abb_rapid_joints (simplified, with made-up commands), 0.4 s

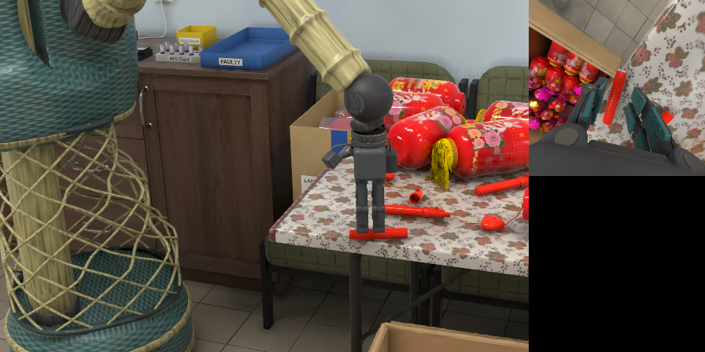R joints 156 55 -52 74 -11 -47 -35, 378 -1038 794, 1 0 -100, 46 89 0, 42. Torso joints 546. Camera -301 -2278 1450, 33 87 -37, 92 -38 -5
MoveAbsJ [156.3,54.6,-52.4,73.7,-11.0,-47.5,-34.8], v10, fine, tool0;
g_MoveTo 42.0;
Set_torso [546.5];

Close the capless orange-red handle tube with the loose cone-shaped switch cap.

MoveAbsJ [155.7,55.0,-51.8,73.9,-11.7,-46.2,-35.6], v30, fine, tool0;
g_MoveTo 41.6;
